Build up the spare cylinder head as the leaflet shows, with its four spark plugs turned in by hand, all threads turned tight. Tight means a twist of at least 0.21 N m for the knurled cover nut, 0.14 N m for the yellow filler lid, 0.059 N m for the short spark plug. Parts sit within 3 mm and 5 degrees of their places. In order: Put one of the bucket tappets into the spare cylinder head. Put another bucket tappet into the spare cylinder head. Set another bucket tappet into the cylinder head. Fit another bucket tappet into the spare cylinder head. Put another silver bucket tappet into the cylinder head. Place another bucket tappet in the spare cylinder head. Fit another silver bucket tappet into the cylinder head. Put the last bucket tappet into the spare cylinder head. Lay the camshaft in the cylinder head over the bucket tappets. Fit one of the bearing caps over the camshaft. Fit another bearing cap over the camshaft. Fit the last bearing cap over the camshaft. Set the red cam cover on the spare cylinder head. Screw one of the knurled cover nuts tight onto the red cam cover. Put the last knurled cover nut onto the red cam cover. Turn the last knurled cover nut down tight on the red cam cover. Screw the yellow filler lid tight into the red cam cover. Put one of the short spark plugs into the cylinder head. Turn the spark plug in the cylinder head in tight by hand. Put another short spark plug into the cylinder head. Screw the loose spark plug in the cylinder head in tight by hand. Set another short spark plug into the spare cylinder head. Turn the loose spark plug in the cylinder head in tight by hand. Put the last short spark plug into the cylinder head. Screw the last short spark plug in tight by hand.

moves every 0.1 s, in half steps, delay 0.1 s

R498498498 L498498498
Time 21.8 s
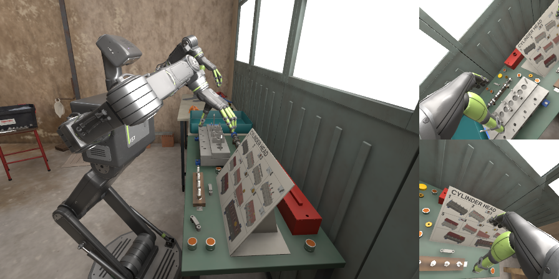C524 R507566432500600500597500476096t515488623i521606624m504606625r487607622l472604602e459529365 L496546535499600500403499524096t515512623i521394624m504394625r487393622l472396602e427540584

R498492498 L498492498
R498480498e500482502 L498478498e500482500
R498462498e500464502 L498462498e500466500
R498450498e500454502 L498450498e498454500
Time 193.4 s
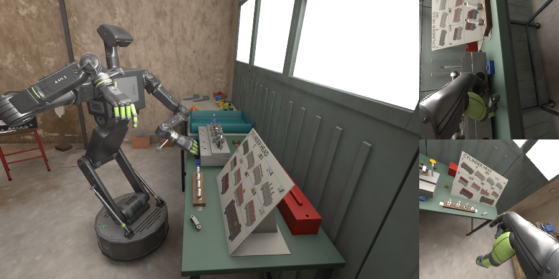C524 R421568438500600500591500458053t515500624i515593625m506544574r490540566l479539559e336555423 L479643523552569550427506568016t515475624i515432625m506456574r490460566l478461560e453604590

hold
L498498502
hold
Lt500496500i500505500
hold
L498498500498500502500i500505500
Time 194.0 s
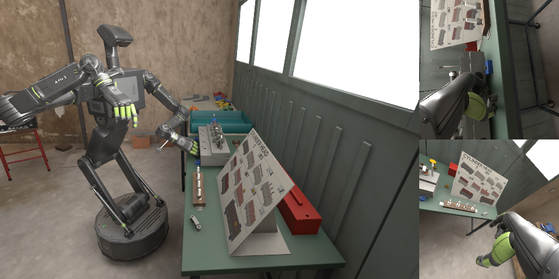C524 R421568438500600500591500458053t515500624i515593625m506544574r490540566l479539559e336555423 L479644523552569550427506568016t515475624i515432625m506456574r490460566l478461560e453604590

Lt499496500i500505500
L498498502500500500500i500505500
Lt500497500i501505500
Lt500496500i501505500
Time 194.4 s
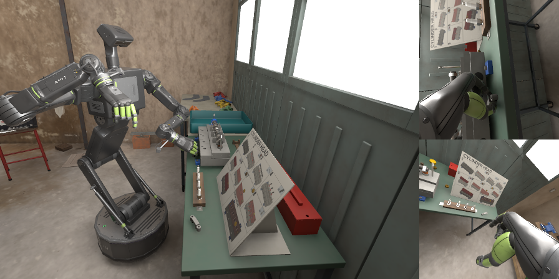C524 R421568438500600500591500458053t515500624i515593625m506544574r490540566l479539559e336555423 L479644523552570550427505568007t515469624i515439626m506456574r490460566l478461560e452604590

Lt500496500i501505500
Lt500499500i500502499
L500496502t501495498i501506497m500500499r500500498l500500498
Lt501492497i501508496m500500497r500500497l501500497
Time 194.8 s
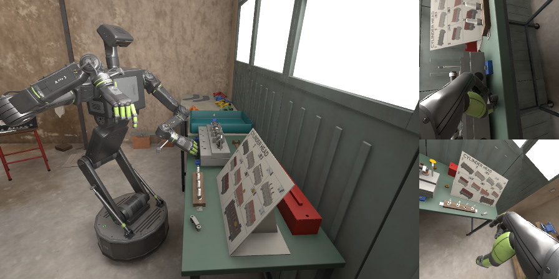C524 R421568438500600500591500458053t515500624i515593625m506544574r490540566l479539559e336555423 L479644523552569550427505568004t515468625i516442626m506456574r490460566l478461560e452604590

hold
Lt501491498i501507498m500500497r500500497l501499497
L496498503500502500500m500500497r500500497
L496498503500504500500m500500497l501499497
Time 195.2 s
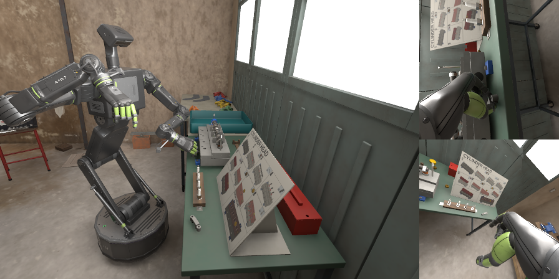C524 R421569438500600500591500458053t515500624i515593625m506544574r490540566l479539559e336555423 L479644523552570550427505568003t515468624i516443625m506456571r490460563l479461557e453604590

L497498505500504500500m500500497r500500497
L497498505500504500500
L497498505500504500500t500493498i501508498m500500497r500499497l500500498
L497498505500504500500
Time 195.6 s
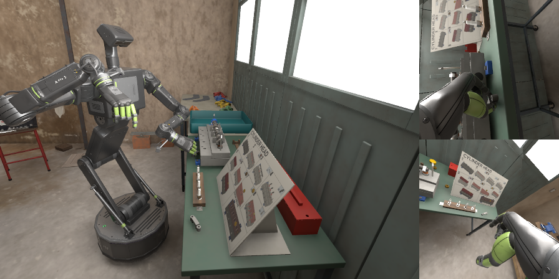C524 R421568438500600500591500458053t515500624i515593625m506544574r490540566l479539559e336555423 L478644523553570548429505571003t515467624i516442625m506456568r490460560l479460554e453604591

L496498503500504500500
L496498503500506500500m500500497r499499498l500499499
L496498503498508500500
L495498505498512500500
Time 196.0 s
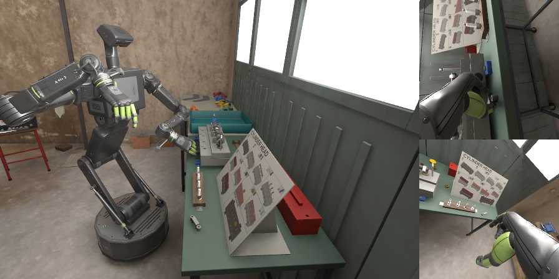C524 R421568438500600500591500458053t515500624i515593625m506544574r490540566l479539559e336555423 L478644523555569547431505572003t515467624i516443625m506456566r490459558l479460553e453604593

L489498508500520500500m500499499r500499499l500499499
L485498510500530498500
L483498510500534498500
L483498510500532500500e516480542
